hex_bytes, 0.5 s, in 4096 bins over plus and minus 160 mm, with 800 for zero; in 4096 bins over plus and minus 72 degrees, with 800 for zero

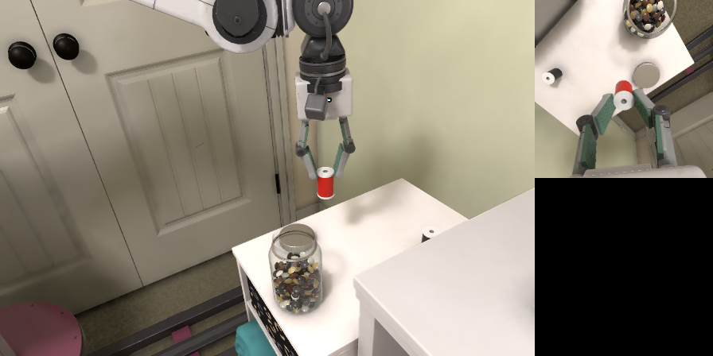R 60 334 535, 0 100 0, -100 0 4, 27. Camera 509, -5 54 84, 99 10 0

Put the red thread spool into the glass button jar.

C09A817518038056A6DD4
